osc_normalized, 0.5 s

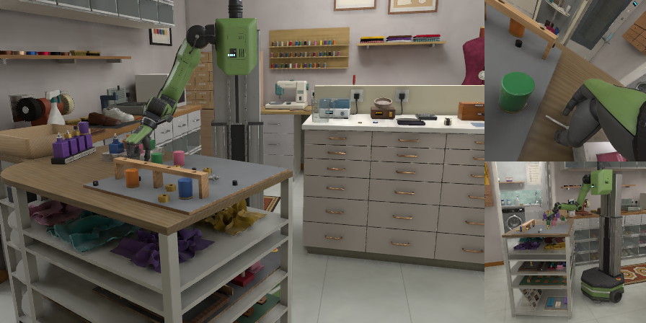R 482 -380 898, 1 2 -100, 68 -73 -1, 18, tips 15 23 124, 15 70 126, 7 43 74, -10 40 66. Base. Camera 2003 -35 1260, -97 3 -24, 3 100 -2

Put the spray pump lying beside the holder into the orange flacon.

[-0.103, -0.086, -0.018, -0.040, -0.001, -0.020, 0.62, 0.000, 0.000, 0.000, 0.000, 0.000, 0.000, 0.000, 0.000, 0.000, 0.000, 0.000, 0.000, 0.000, 0.000, 0.000]
